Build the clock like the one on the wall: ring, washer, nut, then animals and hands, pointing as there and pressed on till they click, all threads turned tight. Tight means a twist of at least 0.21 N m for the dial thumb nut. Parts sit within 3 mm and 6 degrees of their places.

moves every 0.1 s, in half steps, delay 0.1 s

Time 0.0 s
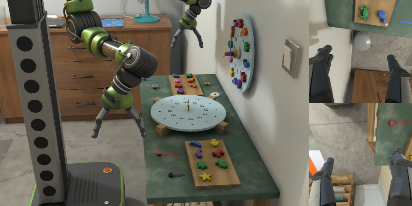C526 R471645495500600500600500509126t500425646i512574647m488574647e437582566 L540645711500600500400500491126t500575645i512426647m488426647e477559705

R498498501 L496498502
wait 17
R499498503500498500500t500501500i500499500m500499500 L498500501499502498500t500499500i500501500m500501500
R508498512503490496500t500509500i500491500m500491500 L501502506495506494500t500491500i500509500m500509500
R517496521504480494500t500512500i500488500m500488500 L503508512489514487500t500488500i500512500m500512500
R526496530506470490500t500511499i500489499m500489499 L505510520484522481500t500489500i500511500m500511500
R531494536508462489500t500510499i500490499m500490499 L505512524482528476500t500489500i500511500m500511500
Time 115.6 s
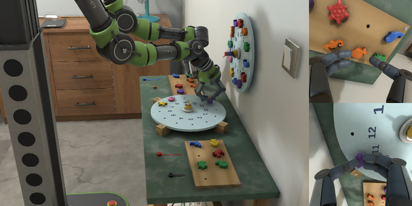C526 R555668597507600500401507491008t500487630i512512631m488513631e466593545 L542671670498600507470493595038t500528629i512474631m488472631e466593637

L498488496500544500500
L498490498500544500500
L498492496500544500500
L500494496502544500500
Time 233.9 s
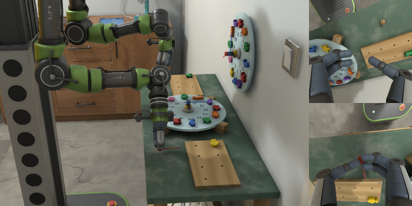C526 R502673518500600493494507600003t500490629i512510630m488510631e419603517 L510646633501600500537500593033t500525629i512475631m488475630e419603631

R521450549500458500500 L479512547
R523458552500454500500 L486514529
R523466554500454500500 L493512516500500500500
R523470554500452500500
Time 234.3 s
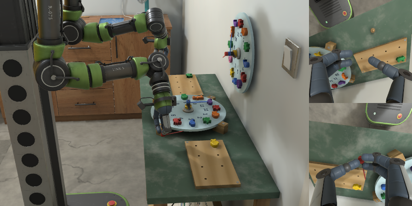C526 R506664526502600493471507595003t500490629i512510631m488510631e419602515 L506648642500600500538500593033t500525629i512475631m488475630e414603631

R523476554500452500500
R523478554502452500500
R523482554502454500500
R523482554502454500500
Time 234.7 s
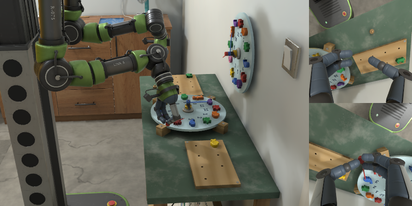C526 R510660535504600494445507583003t500490629i512510631m488510631e421603515 L506649643500600500538500593033t500525629i512475631m488475630e413603631

R523484554500454498500
R523486554500454498500
R523488554500454498500
R521490553502454500500
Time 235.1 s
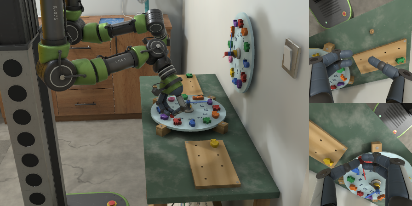C526 R514657545505600495424507565003t500490629i512510631m488510631e423603515 L506649643500600500537500593033t500525629i512475631m488475630e413603631

R521490553502454500500
R523492554500452500500
R523492554500452500500
R523494554500454500500
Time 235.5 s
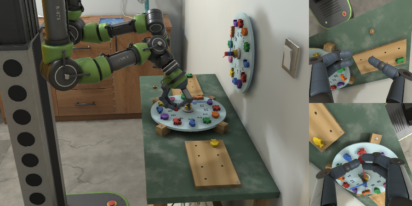C526 R519655554506600497409507541003t500490629i512511631m488510631e426603517 L506649643500600500537500593033t500525629i512475631m488475630e413603631

R523494554502454500500
R523494554502454498500
R523496554502452498500
R523498554500454500500
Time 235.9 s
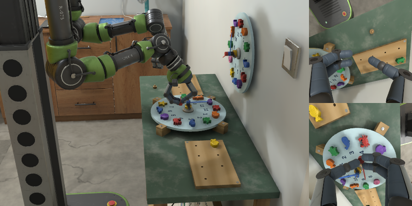C526 R523655564507600498401507514003t500490629i512511631m488510631e430603519 L506649643500600500537500593033t500525629i512475631m488475630e413603631

R523498554500454500500
R523500552502454500500
R521500547502458498500
R519502543502462498500
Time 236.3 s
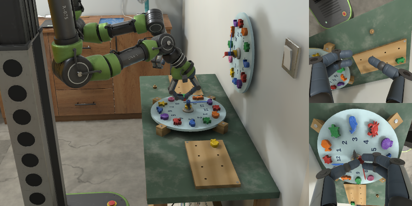C526 R527655573507600500401507486003t500490629i512511631m488510631e434603522 L506649643500600500537500593033t500525629i512475631m488475630e413603631

R516502537500468500500
R512504531500472500500
R509508521502480500500
R505512514502488500500
